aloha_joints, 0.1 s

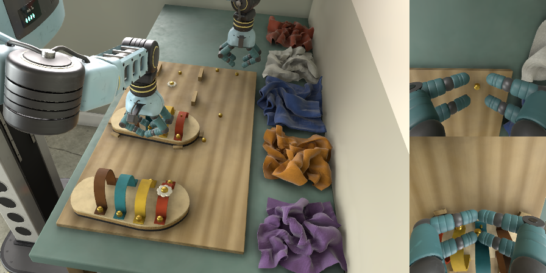R joints 90 31 -112 116 -101 71 91, 363 -70 49, 0 -1 -100, -100 6 -1, 0, tips 19 -7 108, 19 7 108, -19 8 109, -19 -9 109. L joints 81 43 -101 68 -90 71 25, 562 309 33, 0 0 -100, 100 0 0, 20, tips 18 18 109, 19 -18 109, -19 -18 109, -19 18 109. Torso joints 702. Base. Camera 569 -697 663, -7 72 -69, 99 14 4
[1.416, 0.758, -1.766, 1.183, -1.566, 1.244, 0.436, 0.18, 0.018, 0.018, 0.109, 0.019, -0.018, 0.109, -0.019, -0.018, 0.109, -0.019, 0.018, 0.109, 1.565, 0.534, -1.956, 2.032, -1.764, 1.232, 1.590, 0.00, 0.019, -0.007, 0.108, 0.019, 0.007, 0.108, -0.019, 0.008, 0.109, -0.019, -0.009, 0.109, 0.702, 0.000, 0.000, 0.000]

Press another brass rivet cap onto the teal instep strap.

[1.416, 0.758, -1.766, 1.183, -1.566, 1.244, 0.437, 0.19, 0.018, 0.018, 0.109, 0.019, -0.018, 0.109, -0.019, -0.018, 0.109, -0.019, 0.018, 0.109, 1.558, 0.522, -1.955, 2.039, -1.766, 1.233, 1.611, 0.00, 0.019, -0.006, 0.108, 0.019, 0.007, 0.108, -0.019, 0.007, 0.108, -0.019, -0.007, 0.108, 0.702, 0.000, 0.000, 0.000]
